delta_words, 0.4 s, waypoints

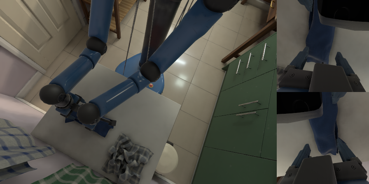R -264 684 109, 4 100 -8, -45 -5 -89, 83. L -158 684 58, -9 100 -1, 45 5 89, 85. Base. Camera 1521, 8 95 30, 100 -8 0

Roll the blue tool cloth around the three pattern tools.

R left 1 down 27 tipaway 2 L down 27 away 1 tipaway 2 tipright 2 B500500500
